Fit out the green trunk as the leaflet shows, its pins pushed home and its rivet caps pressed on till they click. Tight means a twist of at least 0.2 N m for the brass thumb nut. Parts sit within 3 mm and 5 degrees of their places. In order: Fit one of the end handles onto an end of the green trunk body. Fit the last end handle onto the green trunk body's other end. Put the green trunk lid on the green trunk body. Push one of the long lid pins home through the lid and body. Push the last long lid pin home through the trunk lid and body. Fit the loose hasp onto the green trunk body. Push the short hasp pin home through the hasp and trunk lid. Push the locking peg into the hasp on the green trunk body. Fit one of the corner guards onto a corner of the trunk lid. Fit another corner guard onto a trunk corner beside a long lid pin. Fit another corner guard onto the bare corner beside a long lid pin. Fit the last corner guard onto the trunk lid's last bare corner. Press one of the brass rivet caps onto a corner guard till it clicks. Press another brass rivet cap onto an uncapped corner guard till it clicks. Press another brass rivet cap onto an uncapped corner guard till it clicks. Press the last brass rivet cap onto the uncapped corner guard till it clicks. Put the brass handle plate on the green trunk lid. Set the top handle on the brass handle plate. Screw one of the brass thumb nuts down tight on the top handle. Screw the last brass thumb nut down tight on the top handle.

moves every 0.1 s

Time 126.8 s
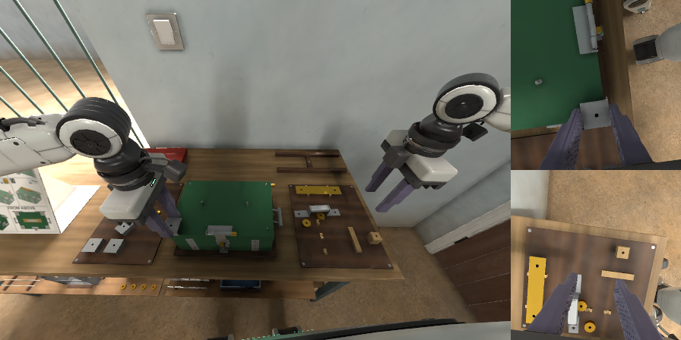C545 R579598316500600500497500400051e631529262 L449600300500600500498500400038e380539271 E494546

hold
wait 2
L499502501
L499504501
L499506501
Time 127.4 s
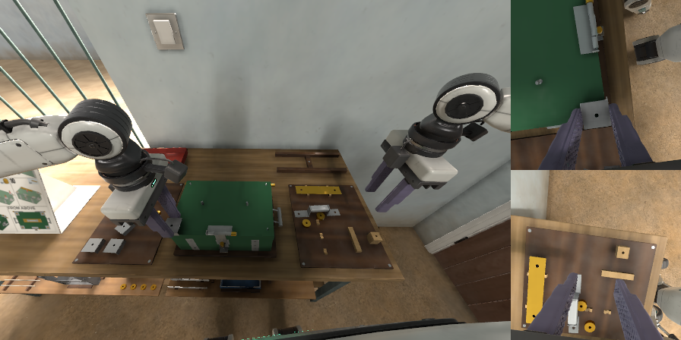C545 R579598316500600500497500400051e631529262 L449601300500600500498500400038e380539271 E494546

L500506501
L501505501
L501505501
L501505500
